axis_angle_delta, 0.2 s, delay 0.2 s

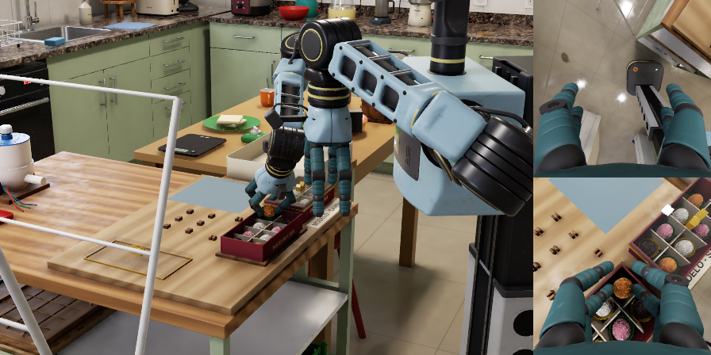R 360 -276 78, 15 -56 -82, -96 -27 0, 22, tips 18 -18 131, 19 20 131, -19 21 131, -19 -19 131. L 302 279 313, 0 0 -100, 0 -100 0, 112, tips 19 66 131, 19 -66 131, -19 -66 131, -19 66 131. Base. Camera 447 1339 708, -5 -94 -33, -100 5 0

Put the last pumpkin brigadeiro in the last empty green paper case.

right position: 0.0 0.0 -0.6; rotation: 0.77 -0.48 0.42 0.2; gripper: 2.2; index: 0.0 0.0 0.0; middle: 0.0 -1.0 -0.3; ring: 0.0 1.0 -0.3
left position: 0.0 0.0 0.0; rotation: 0.08 -1.00 0.06 0.1
